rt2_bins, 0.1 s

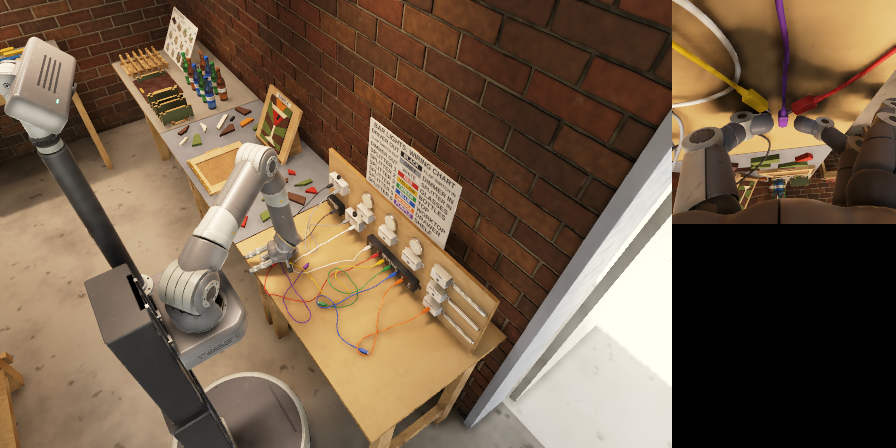R 443 344 851, 0 46 -89, -98 19 9, 25, tips 0 -25 158, 30 123 159, 0 23 160, -30 125 157. Base. Camera 19 -713 2280, 38 56 -74, 83 -56 0

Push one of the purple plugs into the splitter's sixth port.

0 128 128 128 128 128 128 225 128 132 128 128 128 128 128 124 128 128 128 128 128 128 128
